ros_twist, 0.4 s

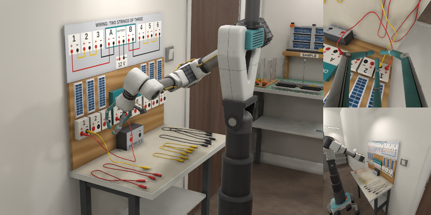R 536 91 989, 52 -15 -84, 29 96 0, 20, tips 0 -17 200, 14 8 200, -14 8 200. Base. Camera -625 1631 1631, 49 -83 -27, -86 -51 0

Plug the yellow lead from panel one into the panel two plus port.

twist: {linear: {x: -0.065, y: -0.049, z: -0.028}, angular: {x: 0.47, y: 0.68, z: -1.02}}
gripper: {position: 0.016}
thumb: {thumb_x: 0.000, thumb_y: 0.011, thumb_z: 0.000}
index: {index_x: -0.009, index_y: -0.005, index_z: 0.000}
middle: {middle_x: 0.008, middle_y: -0.005, middle_z: 0.000}
cmd_vel: {linear: {x: 0.000, y: 0.000}, angular: {z: 0.000}}
